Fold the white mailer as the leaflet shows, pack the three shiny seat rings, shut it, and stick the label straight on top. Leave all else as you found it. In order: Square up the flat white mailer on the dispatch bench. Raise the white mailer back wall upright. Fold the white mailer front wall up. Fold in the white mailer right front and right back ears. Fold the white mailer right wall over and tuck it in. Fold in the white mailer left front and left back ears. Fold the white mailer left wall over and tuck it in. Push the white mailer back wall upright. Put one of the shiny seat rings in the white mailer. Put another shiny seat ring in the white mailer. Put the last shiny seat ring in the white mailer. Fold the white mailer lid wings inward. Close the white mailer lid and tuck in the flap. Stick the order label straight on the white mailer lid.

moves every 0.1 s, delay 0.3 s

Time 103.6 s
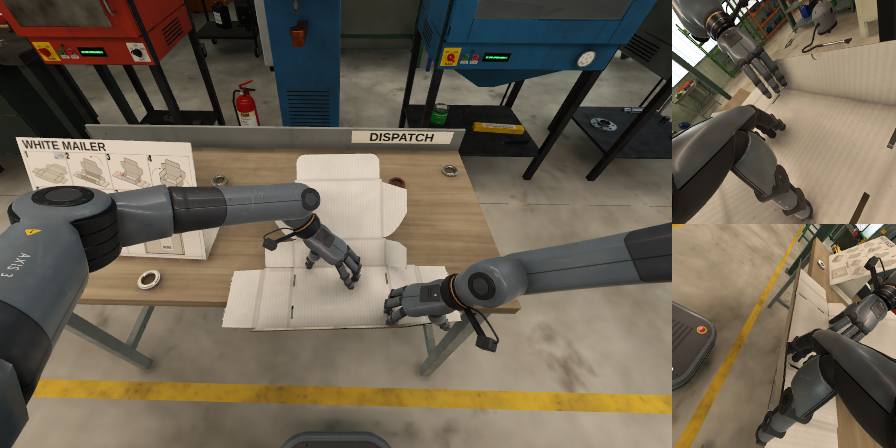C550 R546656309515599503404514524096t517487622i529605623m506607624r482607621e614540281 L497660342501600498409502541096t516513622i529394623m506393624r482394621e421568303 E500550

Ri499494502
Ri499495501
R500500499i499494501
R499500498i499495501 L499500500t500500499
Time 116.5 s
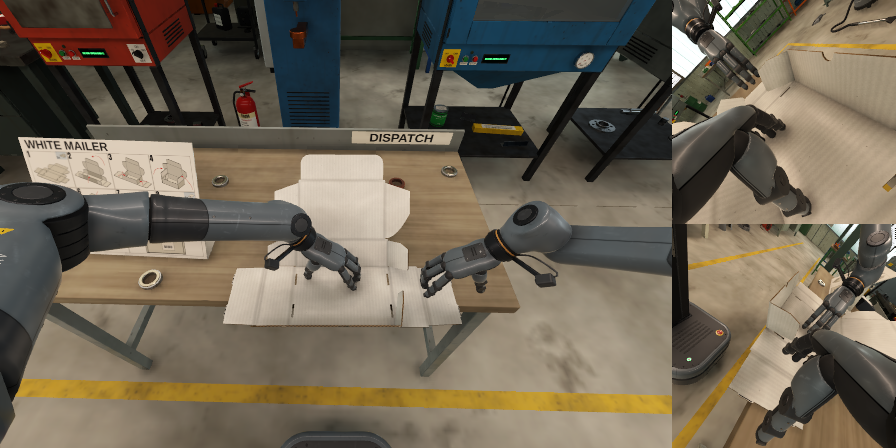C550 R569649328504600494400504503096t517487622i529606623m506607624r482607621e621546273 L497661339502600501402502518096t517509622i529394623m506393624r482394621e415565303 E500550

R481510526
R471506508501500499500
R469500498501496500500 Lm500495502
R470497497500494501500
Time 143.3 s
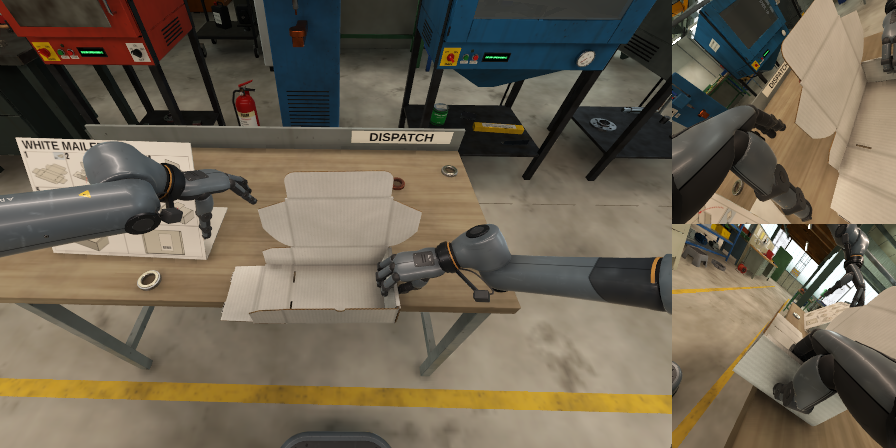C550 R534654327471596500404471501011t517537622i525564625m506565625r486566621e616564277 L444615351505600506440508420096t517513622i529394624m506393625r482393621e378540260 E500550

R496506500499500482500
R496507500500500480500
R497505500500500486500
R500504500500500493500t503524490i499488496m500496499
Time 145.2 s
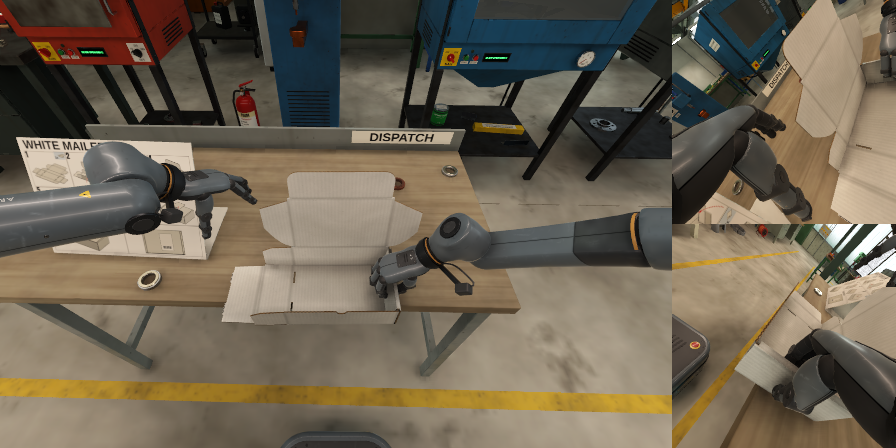C550 R534656328500600500400500501011t517534623i525561624m506562624r486562620e609553288 L444615351505600506440508420096t517513622i529394624m506393625r482393621e378540260 E500550

Rt500499500i500501500m500501500r500502500 L484527494499508500500
Rt500498500i500502500m500502500r500502500 L485526495500508500500
R501499500t500500499i500501500m500501500 L486526495500508501500
R501485500t500497500i500503500m500504500r500504500 L486525495499508501500e502505507
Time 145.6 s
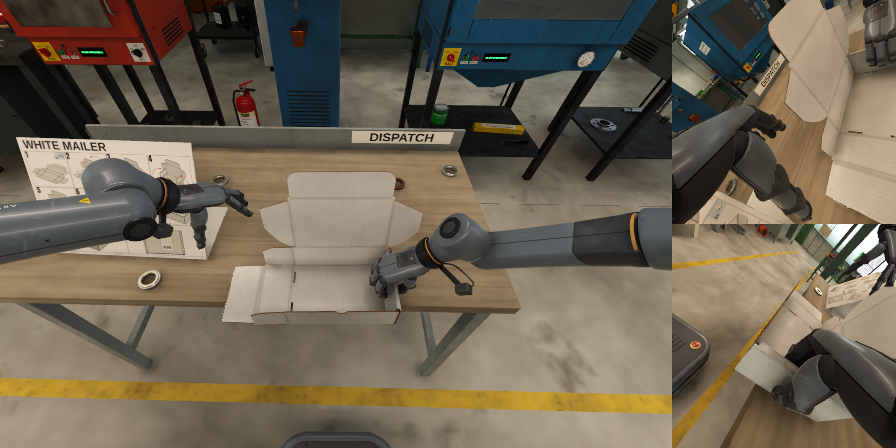C550 R534656328500600500400500501014t517533623i525562624m506563624r486563620e609553288 L439624349505600504434507425096t517513622i529394624m506393625r482393621e377541260 E500550

R501469502t500490500i501509500m500509500r499509500 L487523496499508501500e502505507
R503461504t500490501i501509501m500508501r499508500 L490519498500510501500
R506462505t500492501 L494516500499511501500
R512474508500499500500 L497513503499512502500
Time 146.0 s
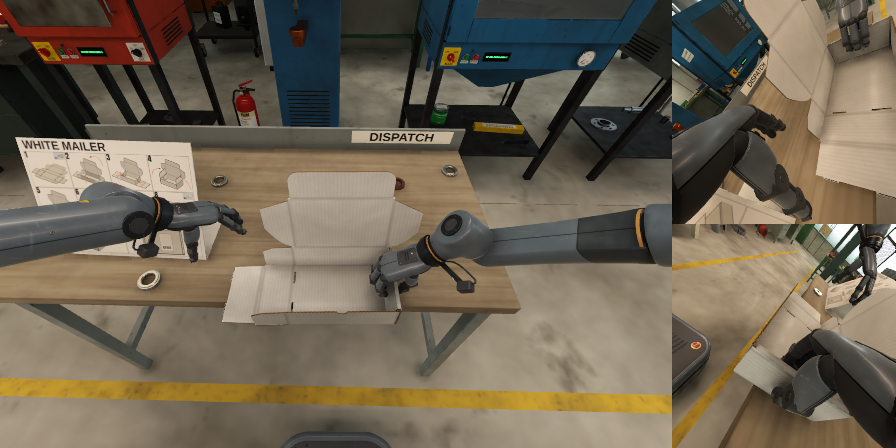C550 R534653327500600500400500501019t517530622i525565624m506566624r486566620e609551287 L433635346505600503425506434096t517513622i529394624m506393625r482393621e377543261 E500550

R517490511499498500500 L499513503499513502500
R512505508 L500512504499513502500
R505513503 L499511504499513502500
R500516500 L499511504499513502500
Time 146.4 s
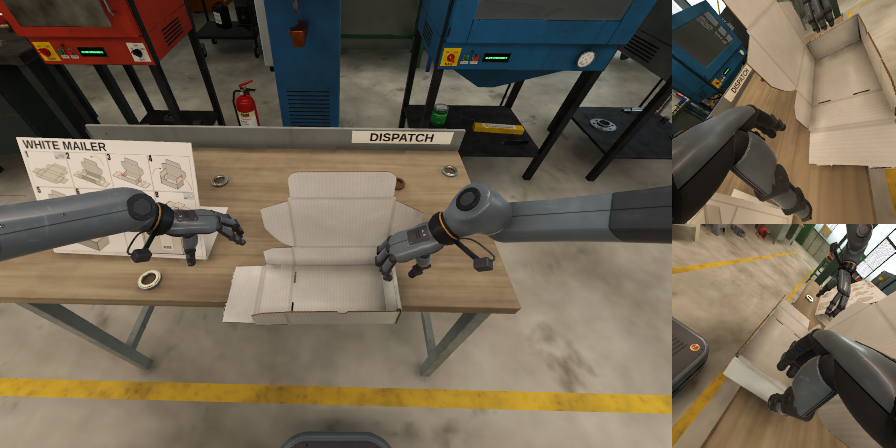C550 R538639331500600500400500500035t517521624i526573625m506573625r485573620e612541284 L431642347504600501415504447096t517513622i529394624m506393625r482393621e379548265 E500550

R499514499 L498512504499513501500
R501515499m500504502 L498513504499513501500
R502517500 L499512504499512502500
R504516500 L500508504500508502500
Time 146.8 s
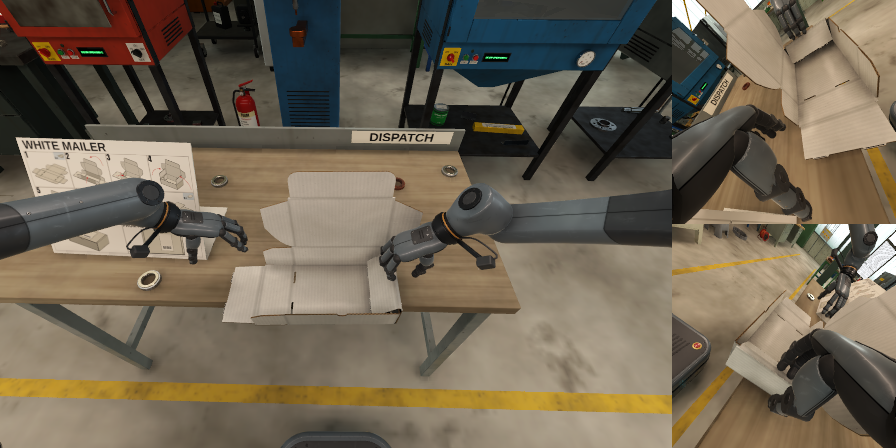C550 R539643333499600500400499499033t517521624i526573625m506568621r485573620e612545285 L430647349502600499406501467096t517513622i529394624m506393625r482393621e382555272 E500550

R506513499m500509506 L502503504
R506506499m500510507
R504497499499500498500m500511507 L501500502
R503490500m500511507
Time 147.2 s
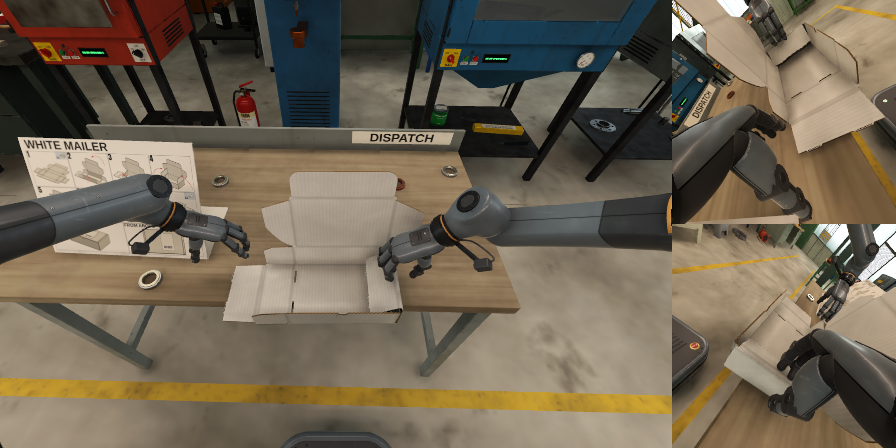C550 R539644333498600501400498499032t517521624i526573625m506566619r485573620e612546285 L430651350500600499402500479096t517513622i529394624m506393625r482393621e385559275 E500550

R501486499m500512506
R499489499
Rm500498499 L499499499
R499500500m500494497
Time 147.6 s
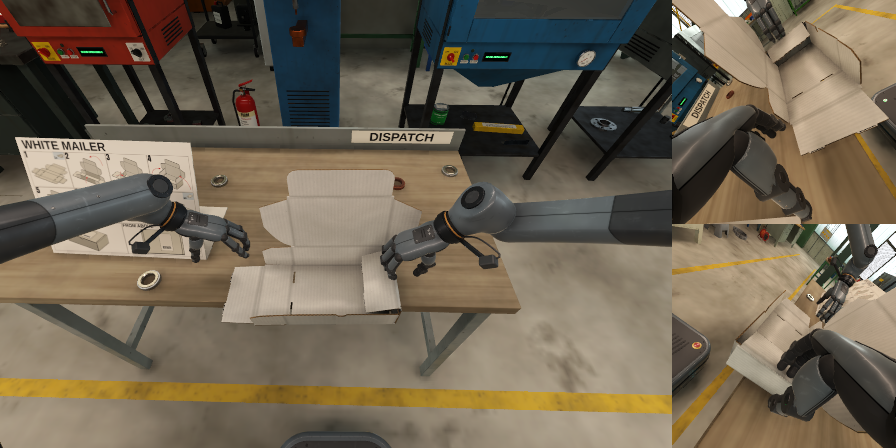C550 R540641332500600500400500499037t517521624i526573625m506576626r485573620e612543283 L430651349500600499402499479096t517513622i529394624m506393625r482393621e384559274 E500550

Rm500493497
hold
hold
R500499499
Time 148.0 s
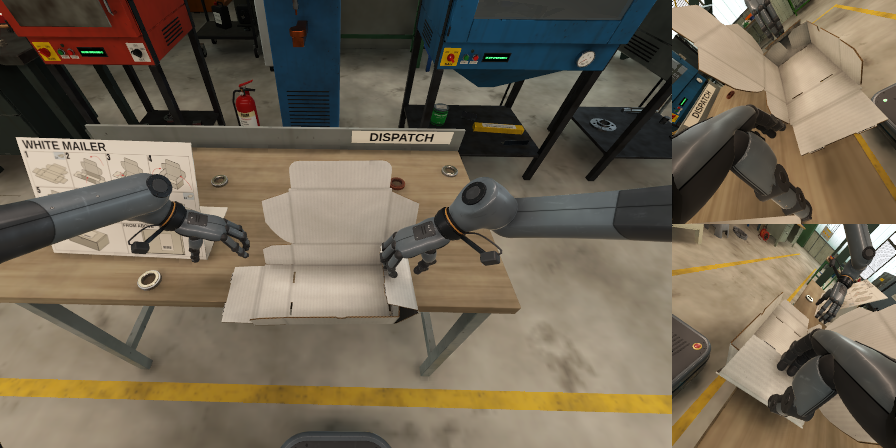C550 R540639332500600500400500499037t517521624i526573625m506575626r485573620e613542283 L430650349500600499402499479096t517513622i529394624m506393625r482393621e384559274 E500550

R499498498
R499498498
hold
hold
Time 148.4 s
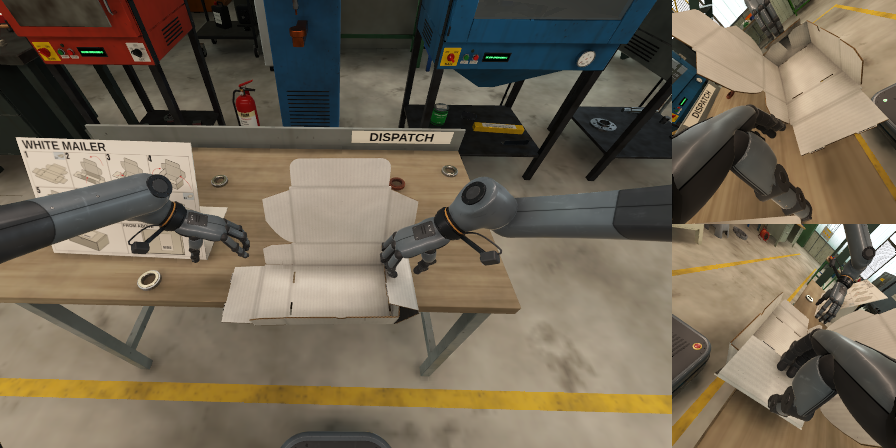C550 R540639332500600500400500499036t517521624i526573625m506573625r485573620e613542283 L430650349500600499402499479096t517513622i529394624m506393625r482393621e384559274 E500550

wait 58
Ri500500499
hold
hold
Ri500500501
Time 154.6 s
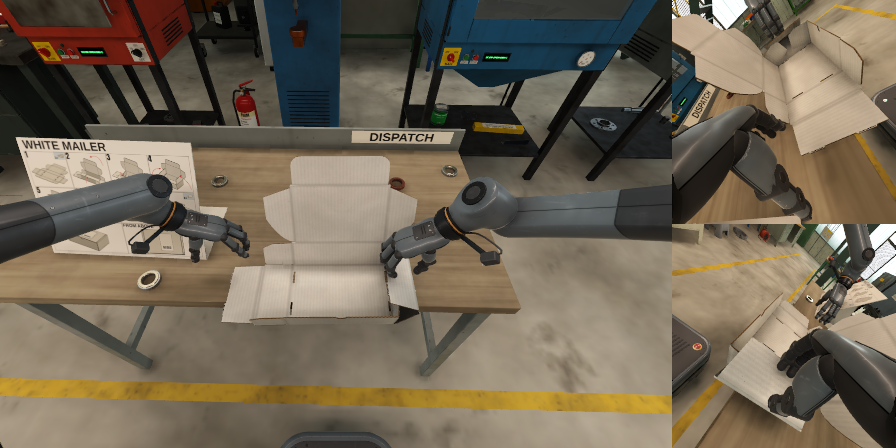C550 R540638331500600500400500499036t517521624i526573625m506573625r485573620e613541283 L430651349500600499402499479096t517513622i529394624m506393625r482393621e384559274 E500550

hold
hold
hold
hold
Ri500501500
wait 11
Ri500501500
hold
hold
hold
hold
hold
hold
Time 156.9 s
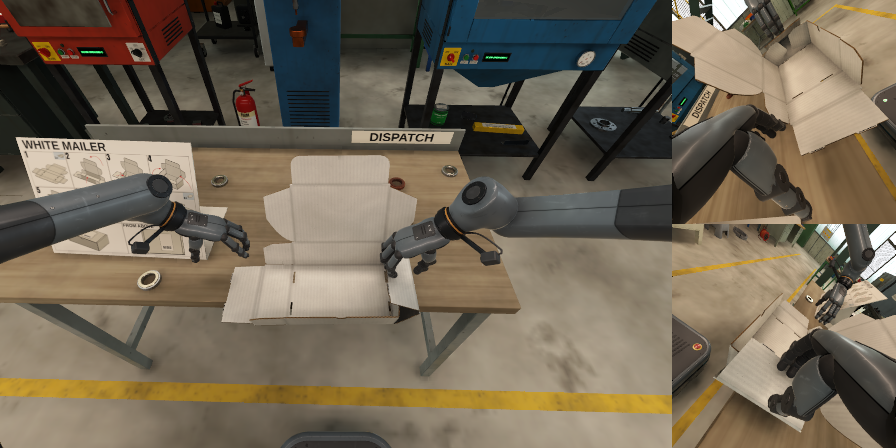C550 R540638331500600500400500499036t517521624i526573625m506573625r485573620e613541283 L430651349500600499402499479096t517513622i529394624m506393625r482393621e384559274 E500550

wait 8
R500496500t500497500i500504500m500503500r500503501 L509490484499494501500e492482490
R500491499t500491500i501511500m500509500r499509501e501492498 L519480468499489503500
Rt500486500i501515500m500514500r499513500e499492500 L524476461499487503500
R500496499t500483500i502516500m500516500r498517500 L527478463499486503500
R500500500t500482500i501516500m500517500r499516500 L530486469499484502500
Rt501484499i501513500m500518499r498517500 L535491476499483501500
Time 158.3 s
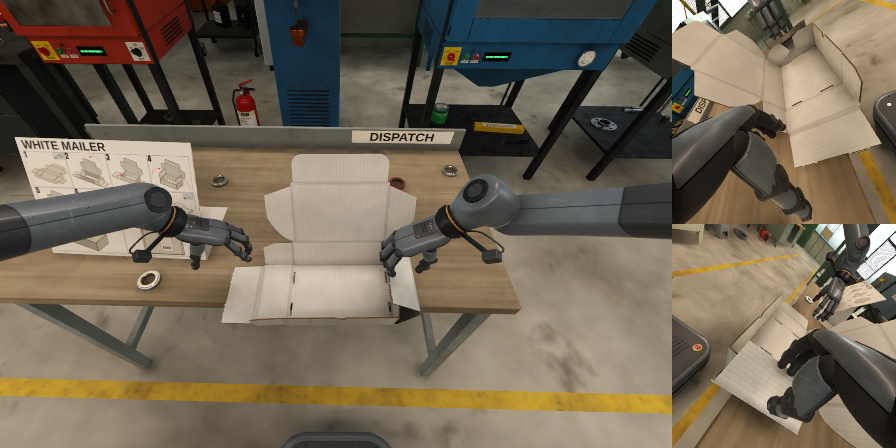C550 R540637331500600500400500499047t517516624i527580625m506578625r485578621e613540282 L435646340497600498405496469096t517513622i529394624m506393625r482393621e381552269 E500550

Rt500486498i501509500m500514499r499510500 L539495480499483500500
R501500500t500492499r499508500 L540497481499483500500
R502500499500500502500i500504499 L540498481500482500500
R503500498500500504500 L540498483500481500500
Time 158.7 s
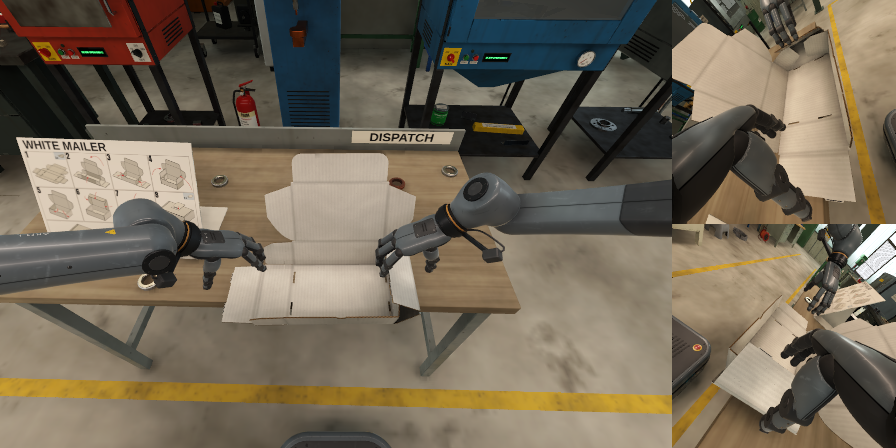C550 R539636331500600500400500499088t517495623i528599625m506600625r483599621e613539283 L448640328494600495415492447096t517513622i529394624m506393625r482393621e378544262 E500550

R503501499500500505500 L538498485500482500500
R502501499500500506500 L538499486500482500500
R502501499500500506500 L536500488500481499500
R503500498500500505500 L534500491500481499500
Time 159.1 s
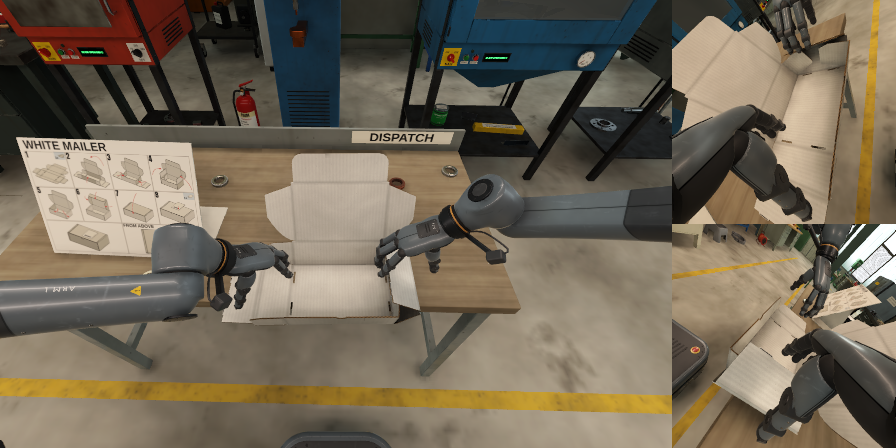C550 R540636331496600500400496499096t517489622i529604624m506605624r482605621e614540282 L465639321495600493432491427096t517513622i529394624m506393625r482393621e378553263 E500550

R502501498500500505500 L532501493500482499500
R501501498500500505500 L531503494500482499500
R502501499500500505500 L531504495500482499500
R503501499500500505500 L531503495499482499500e533532519
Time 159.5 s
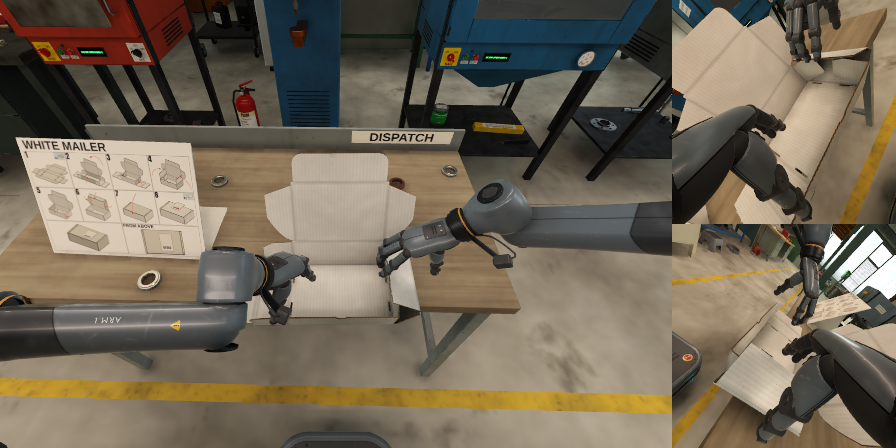C550 R541636330487599500401487499096t517489623i529605624m506605624r482605621e617544278 L482639316498600492458492410096t517513622i529394624m506393625r482393621e386573271 E500550

R503501498500500505500 L531503495499482499500e536529519
R502502498500500505500 L529506495500484500500
R502503498500500505500 L519519497500490500500
R501504499500500505500 L506532498
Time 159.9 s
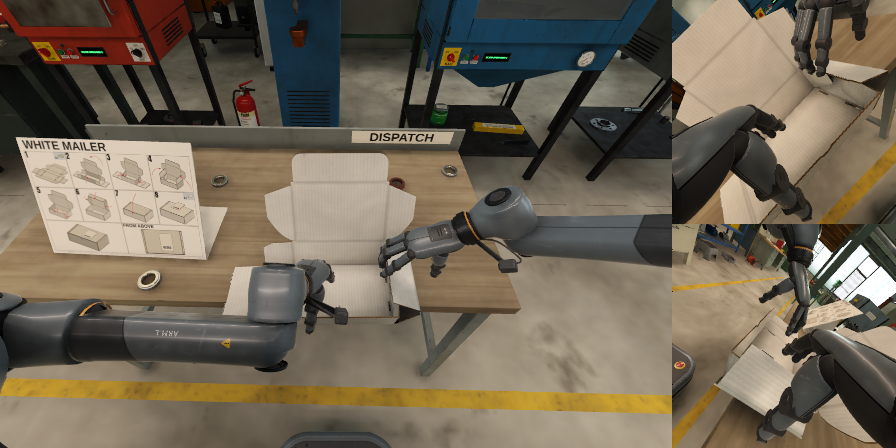C550 R541637330481598500402481499096t517489623i529605624m506605624r482605621e618546276 L494640314501600491480491402096t517513622i529394624m506393625r482393621e396584276 E500550

R500506499500500505500 L499536500
R498507499500500506500 L498533501e501506495
R500507499500500506500 L499528503
R501508499500500505500 L500522503
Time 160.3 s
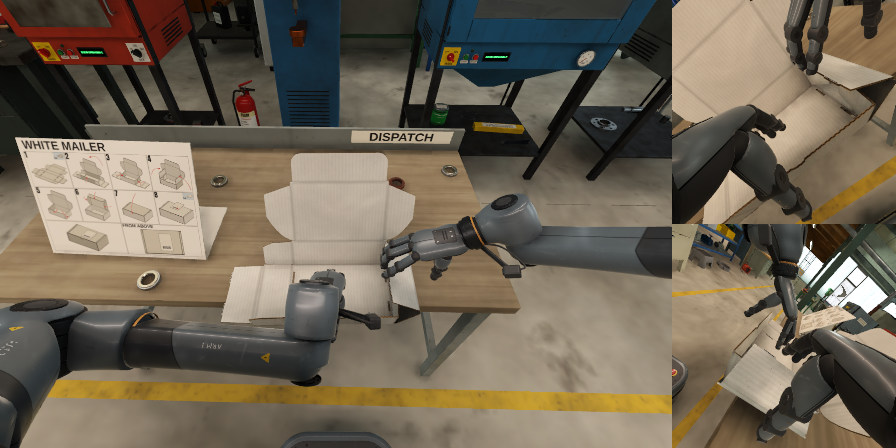C550 R542638329473596500404473499096t517489623i529605624m506605624r482605621e619549275 L500649313502600491493491401096t517513622i529394624m506393625r482393621e406594279 E500550

R500508499500500505500 L500518502
R500508499500501505500 L500515500
R501508500500500505500 L500516499
R501508501500500505500 L499517500t500491502i500503501m500505501r500502500
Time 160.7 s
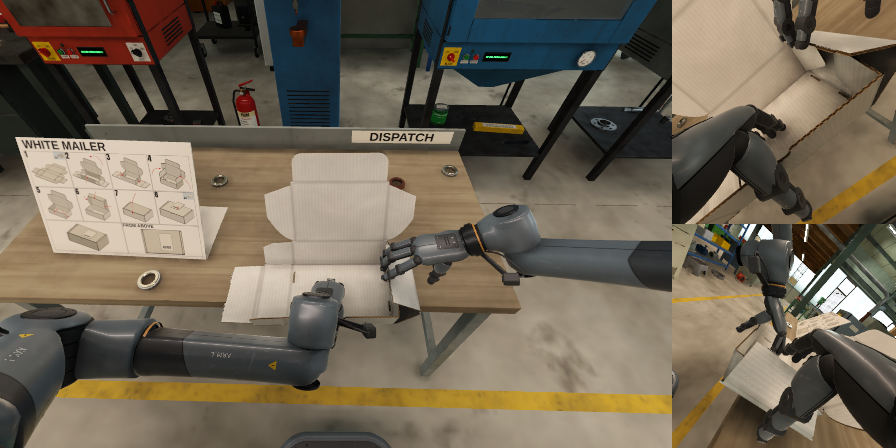C550 R541641329465594500406465499096t517489623i529605624m506605624r482605621e619553274 L500659314503600492492492401096t517513622i529394624m506394624r482393621e407597277 E500550

R501509502500500505500 L499516501i500505501m500508502r500505500
R499509502499500505500 L499515501i499505501m500507502
R497507502499500505500 L499514501t500499500i500504500r500504500
R494505501500500505500 L499514501i500502499r500504500
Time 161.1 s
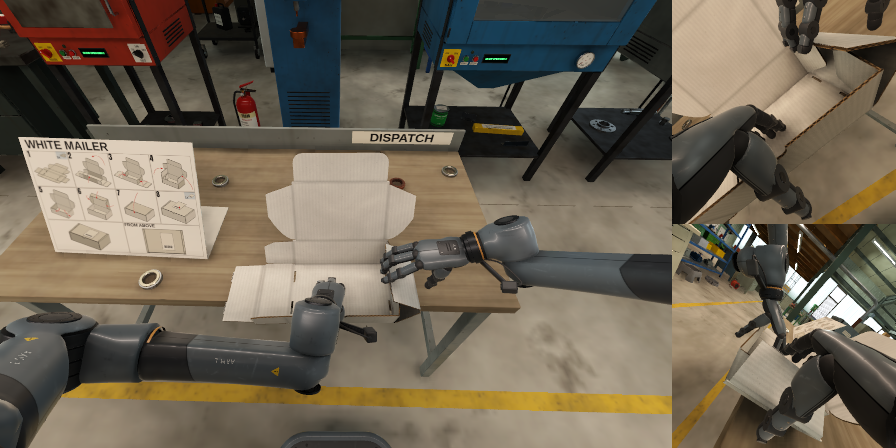C550 R542644329458591500409458499096t517489623i529605624m506605624r482605621e619558274 L500661316503600497493497400096t517509623i529396624m506396622r482395621e409598277 E500550

R490504501500500505500 L499514501r500504500
R489503502500500504500t500501500i499495501m500497500r500498500 L499515500
R490499503500500503500t500507501i499489501m500491500r501493500 L499515500t500495501i500499500m500505502r500505500
R492496502t500512501i499487500m500487500r501489500 L499515500t500487502i500502502m500506503r500505500
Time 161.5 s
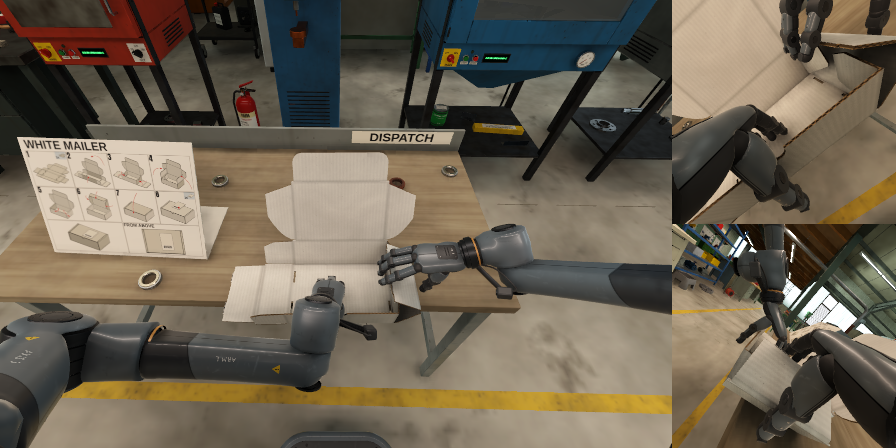C550 R539646328451587500413451499096t517489623i529605624m506605624r482605621e618562274 L501661317503600498493498400087t517506623i528402626m506401622r483400621e409598277 E500550

R494496502499500499500t500503501i499489500m500487500r501489500 Lt500486502i500503502
R496497503499500498500i499490499m500488500r501490499 L499515499t500493501i500500501r500502500
R496498503500500498500i499490500m500488500r501489500 Lt501500500m500504502r500502500
R496499502500500498500t500513501i500496500m500500501r500495500 Lt500504500i500497499
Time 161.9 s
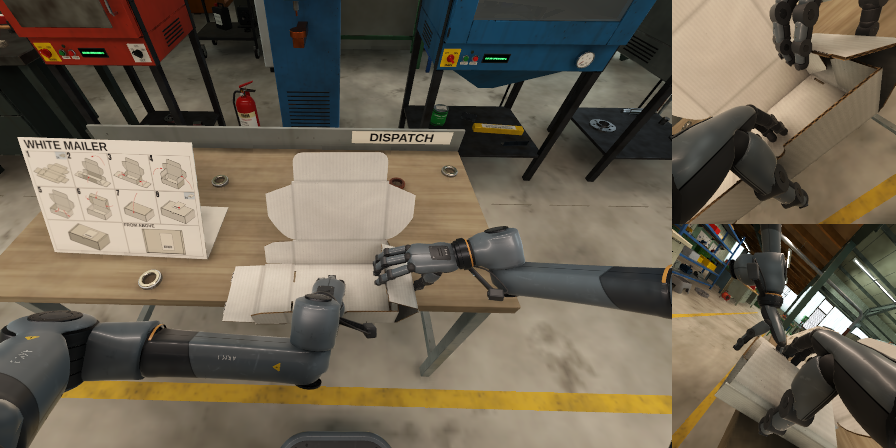C550 R535645328449586500414449499080t516497624i528592625m506595624r483596621e618564275 L501661318503600498493498400078t517499625i528404626m506404623r483406621e409598278 E500550

R495499502500500498500t501528502i500494501m500501500r500498500 Lt500505499
R495499502500500498500t501537500i499489500m500499500 Lt500504499i501495498m500502502
R495498502500500498500t501530500i499485500r500495500
R494498502500499498500t501530499i499482499m500495499
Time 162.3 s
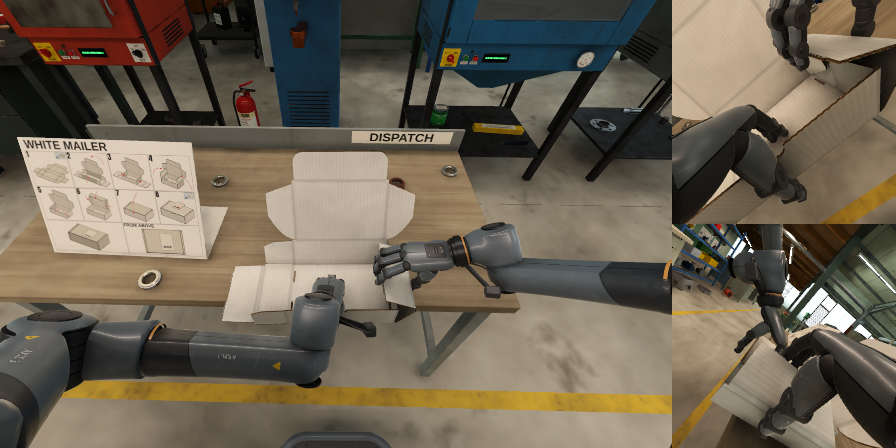C550 R533644328452587500413452499074t517496624i527586625m506586625r484586621e618563276 L501661318503600498493498400075t517497625i528406627m506405622r483408621e409598278 E500550

R494498502500499498500i499482499 Lt500501500r500501500
R494498501500499498500r500494500 Lt500501500
R495498501500499498500t499530498i499486499m500499500
Lt500501500
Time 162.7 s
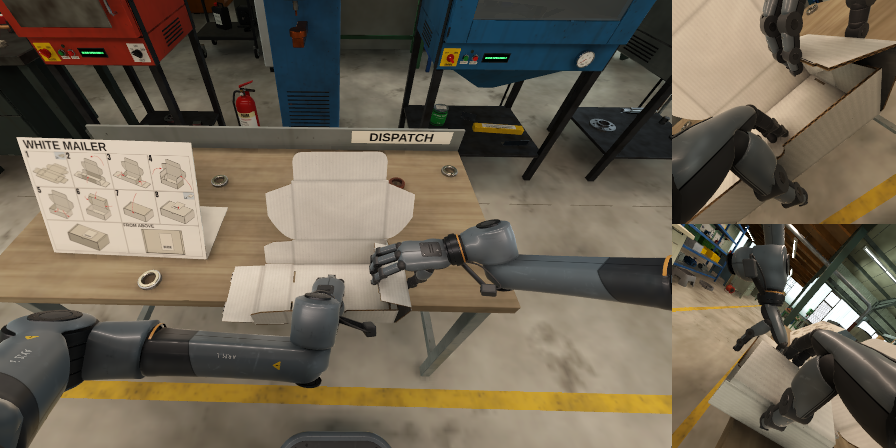C550 R531644329455589500411455500069t517500624i527586625m506584624r484586621e617562276 L500661318503600497493498400078t517500624i528406627m506405622r483408621e409598278 E500550

R498499500500499499500
R499499500500499498500
R500499501
Li501494498
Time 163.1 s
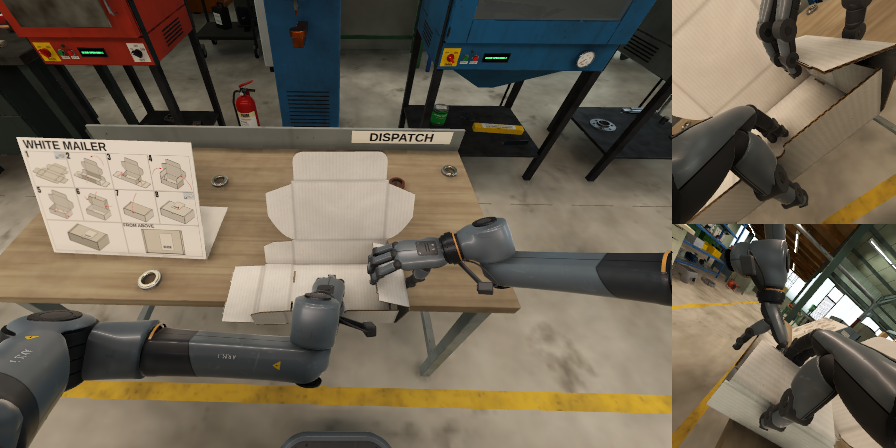C550 R531644329458591500409458501067t518500624i527584625m506583624r484585621e617560277 L500661318503600497493498400079t517502624i528406627m506406622r483409621e409598277 E500550

hold
R500498501
hold
hold
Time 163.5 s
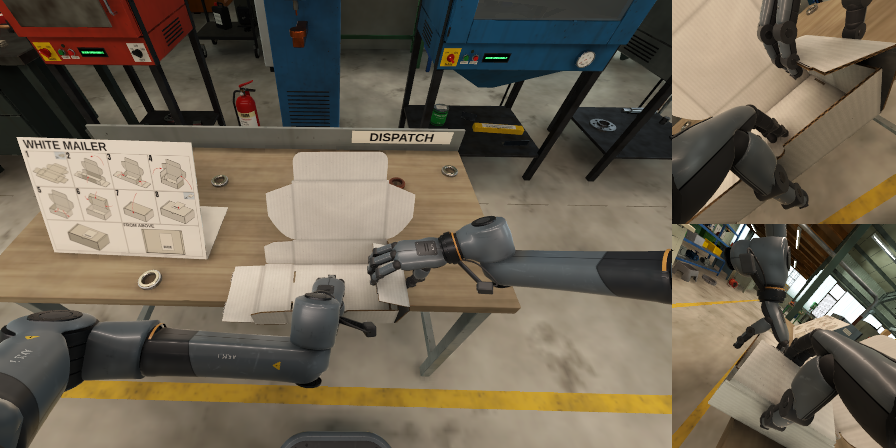C550 R531644328460592499408460501066t517500624i527584625m506583624r484585621e617560278 L501661318503600497493498400080t517502624i528406627m506405622r483409621e409598277 E500550

hold
R501498502501498501500t499515501i500494500r500497500
R501498503501498502500t500501500i500499500r500499500
R500497503501498503500t500499500i500501500m500501500r500501500
R500498503501499503500t500499500i500502500m500502500r500502500
R500499502500499503500t500500501i500502500m500504500r500503500
R500499502500499504500t499500501i500502500m500504500r500504500
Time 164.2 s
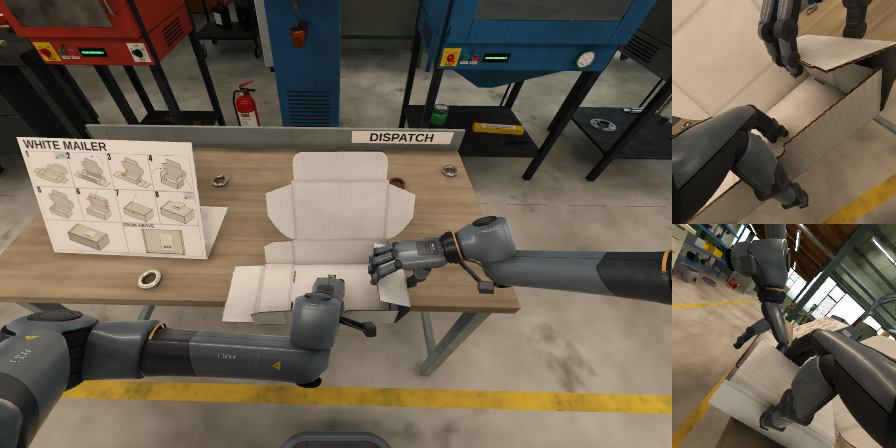C550 R531644329458591499409458500068t518499624i527584625m506582624r484585621e617560277 L501661318503600497493498400080t517502624i528406627m506405622r483409621e409598278 E500550

R501498502500500508500t499494499i501513500m500513500r499512500
R502497502500500511500t499493498i502516500m500514501r499512500
R504498502499500512500t499493498i501512500
R505498503499500513500t500501500i500496500m500495500r500497499
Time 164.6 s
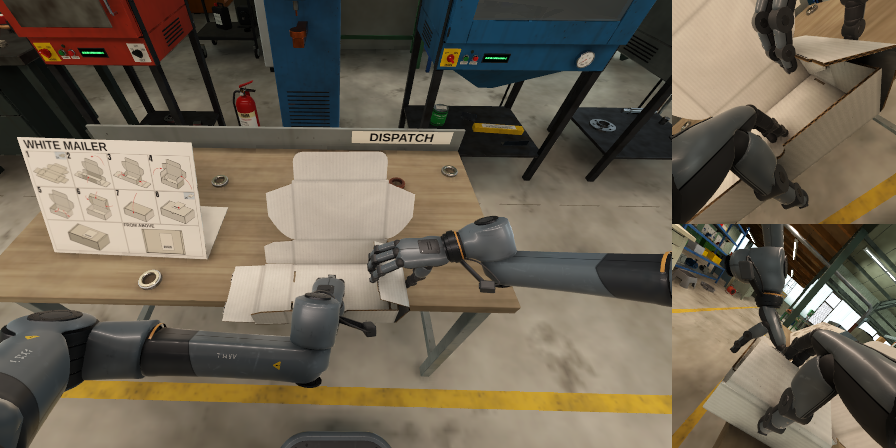C550 R531642329454589499411454499075t518494624i527587625m506586624r484588621e617561277 L501661318503600497493498400080t517502624i528406627m506405622r483409621e409598278 E500550

R505499503500500510500t500499500i499488500m500489500r501490499
R504501502500500506500i499489500m500489500r501489500
R502502502i499490500m500495500r500495500
R501503502i500496500m500495500r500495500
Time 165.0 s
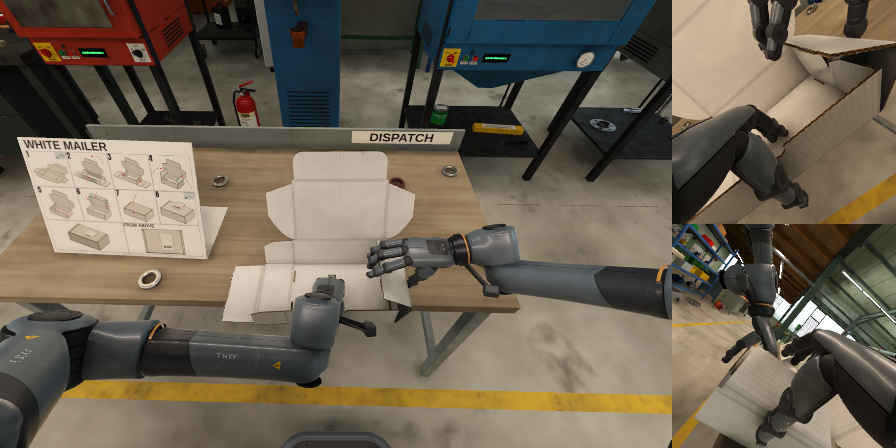C550 R532640329439579499421439499096t517487622i528600625m506598625r483598621e617566275 L501661318503600497493498400080t517502624i528406627m506405622r483409621e409598278 E500550

Ri500496500r500496500
R500503502500500498500t500503501i500501500m500499500r501494500
R498503502500500497500t500513504i500496500m500499500
R498503502500500496500t500523505i499490500m500496499
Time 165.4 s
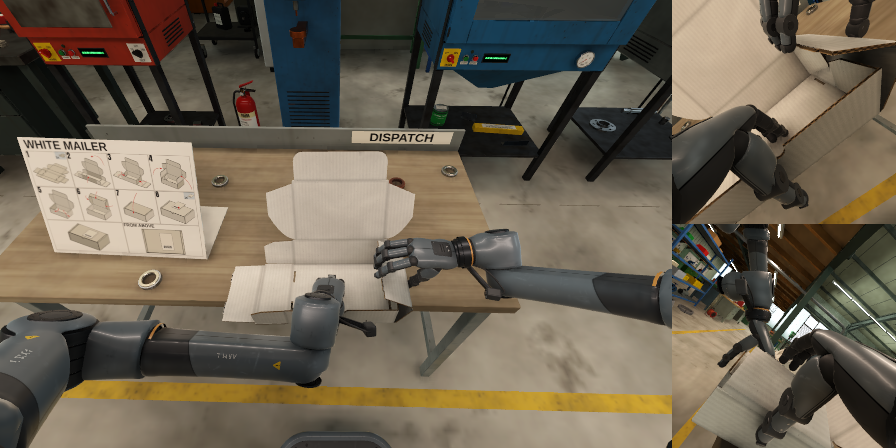C550 R532640329435576499424435499083t517487622i527586625m506587625r484588621e617568274 L501661318503600497493498400080t517502624i528406627m506405622r483409621e409598278 E500550

R498503502499500495500t501530505i499486499m500493499
R498502502499500495500i499487499r500495500
R498503502500500496500t501530503i499483498m500489498
R498503502500500496500
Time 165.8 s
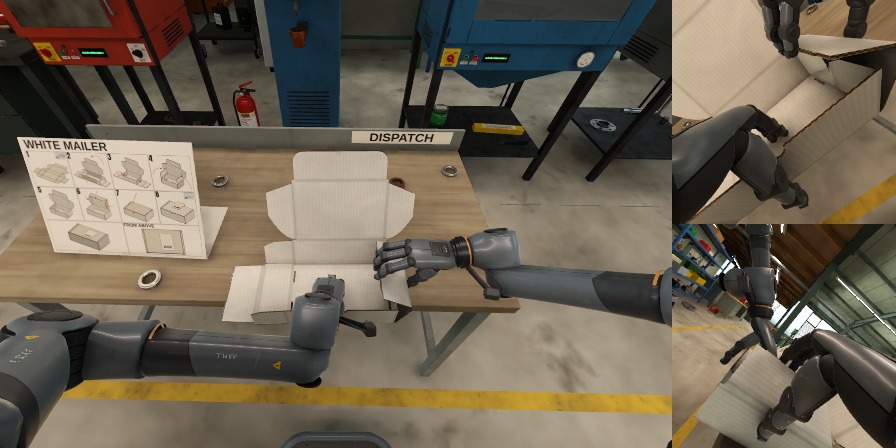C550 R532641329438578500422438499076t517492623i527584625m506584625r484584621e617567275 L501661318503600497493498400080t517502624i528406627m506405622r483409621e409598278 E500550

R499503502500500497500r500494499
R499503502500500498500
R500503502499500499500
hold
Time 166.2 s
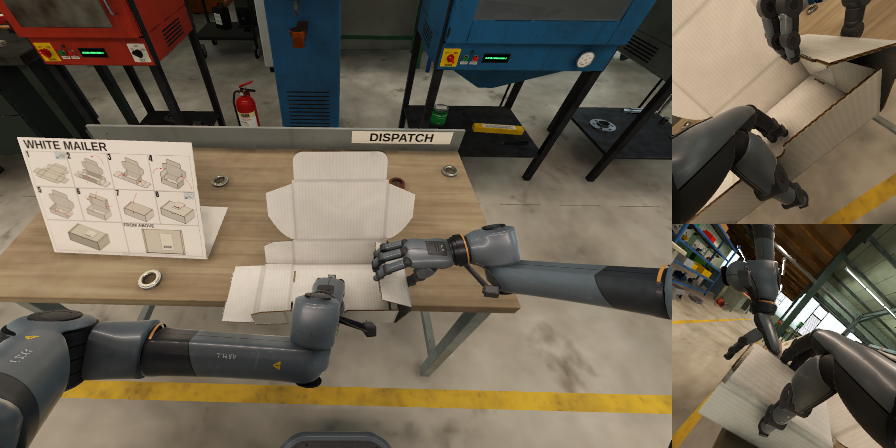C550 R532642329444583500417444499071t516495624i527582625m506583624r484583621e617565275 L501661318503600497493498400080t517502624i528406627m506405622r483409621e409598278 E500550

hold
Rt501521503i499489499m500494499r500496500
R502503502t500507502i500496500m500498500r500499500
R502502501t500499500i500501500m500501500r500501500
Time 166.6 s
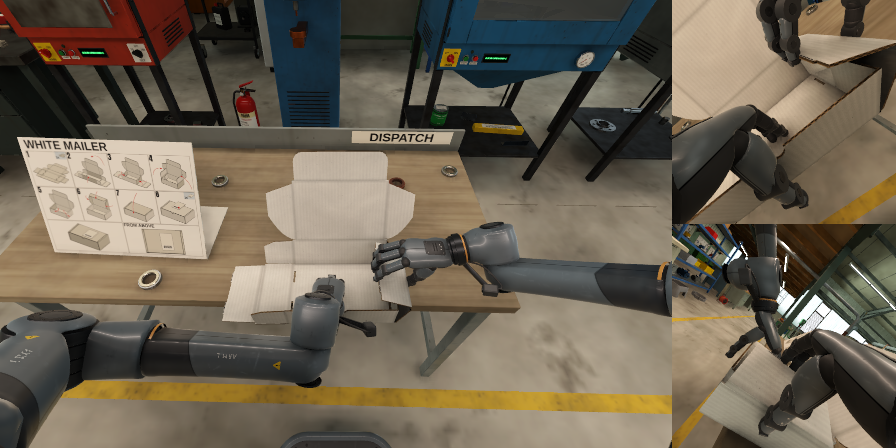C550 R532642329446584500416446499071t516495624i527581625m506582624r484583621e617565276 L501661318503600497493498400080t517502624i528406627m506405622r483409621e409598278 E500550

R502502502t500499500i500501500m500501500r500501500e500497501
R502502502t500499500i500502500m500502500r500502500
Rt500499500i500502500m500502500r500502500
Rt500498499i501507500m500507500r499507500
R500501502t501496499i502519499m500518500r498518500
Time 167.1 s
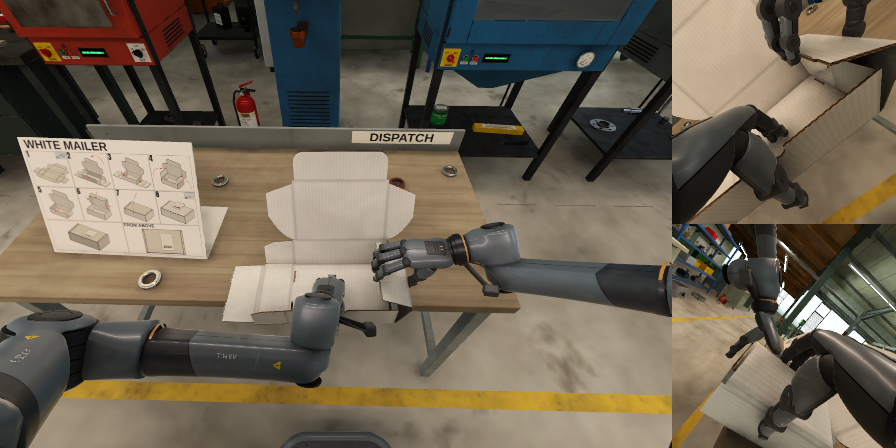C550 R532642329446584499416445499076t516492623i527583625m506584624r484584621e617564276 L501661318503600497492498400080t517502624i528406627m506405622r483409621e409598278 E500550

R499501502t501496499i502521498m500521500r498520500
R498500502t501496499i501514498
R497500502
R497499502t501499500
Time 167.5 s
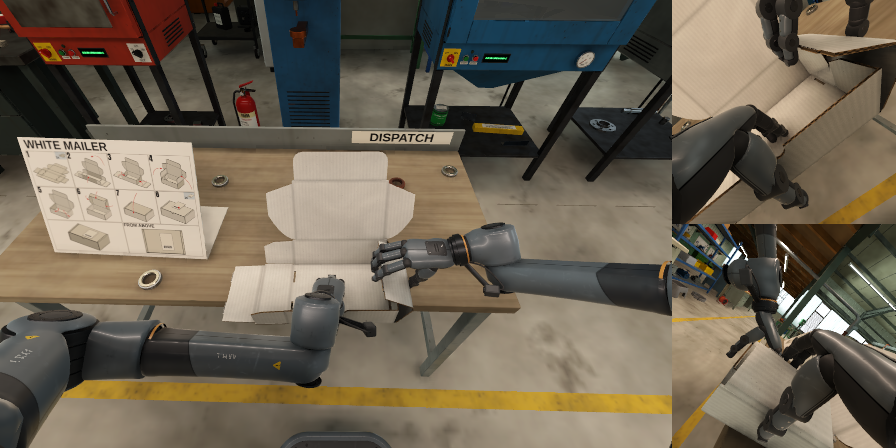C550 R532642329446584499416446499086t516489622i528592625m506592625r483592621e617564276 L501661318503600497493498400080t517502624i528406627m506405622r483409621e409598278 E500550

R495499502500500499500
R494499502500500498500t501501500
R494499502500500498500t501502501
R494499502500500498500t500503501
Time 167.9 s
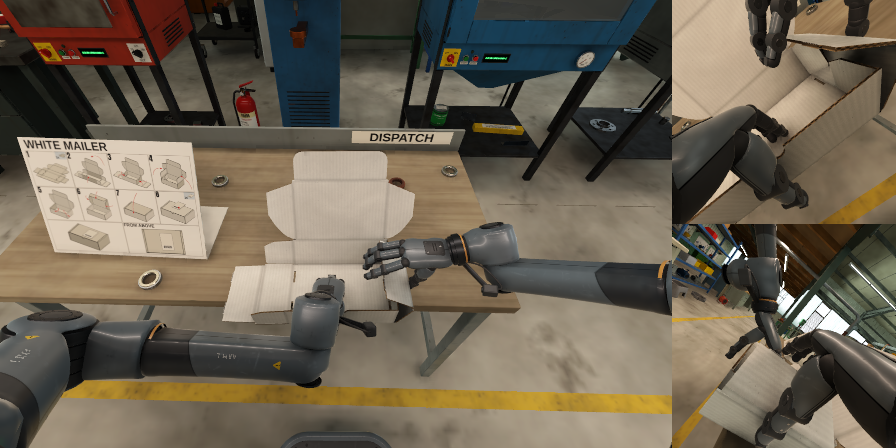C550 R531642329446584499416446499096t517485621i529606623m506607624r482606621e617564276 L501661318503600497493498400080t517502624i528406627m506405622r483409621e409598278 E500550

R494500503500500498500
R495501502499500498500t500504501
R495501502499500498500
R495501502500500498500t500503501
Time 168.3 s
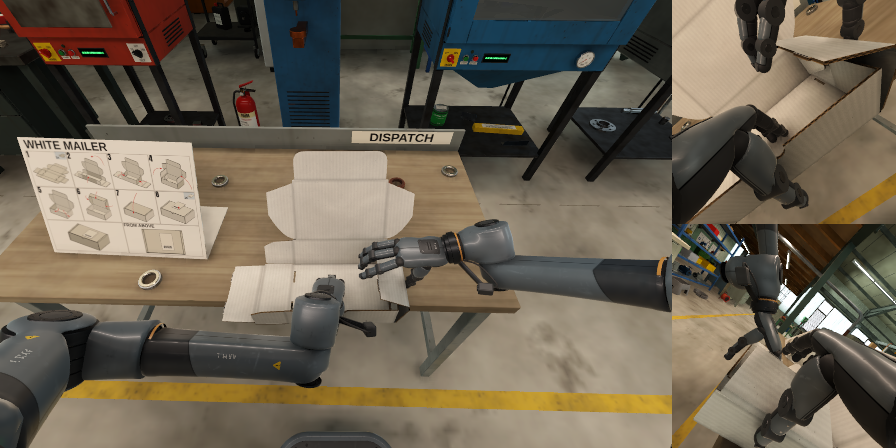C550 R528641329448586500414448499096t518484621i529606623m506607624r482606621e617563277 L501661318503600497493498400080t517502624i528406627m506405622r483409621e409598278 E500550

R496501502500500498500t500503501
R498501502500500498500t500504501
hold
Rt499504501
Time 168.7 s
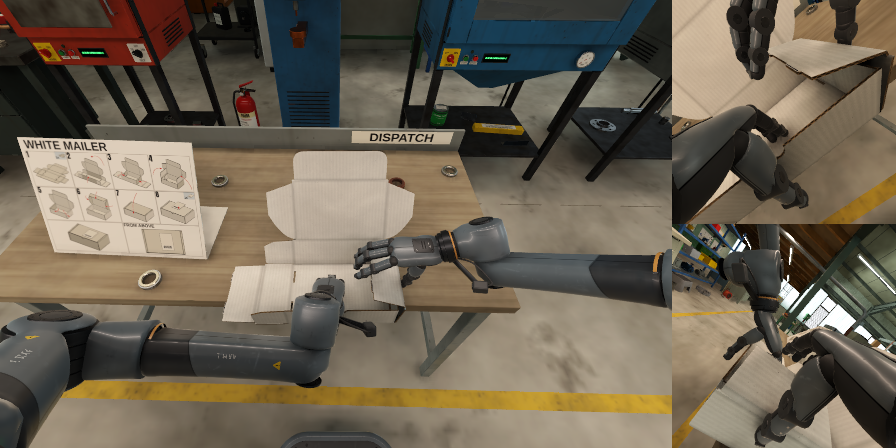C550 R526641329451587500413451499096t517486621i529606623m506607624r482606621e616562278 L501661318503600497493498400080t517502624i528406627m506405622r483409621e409598278 E500550

Rt499504501
hold
hold
Rt500504501
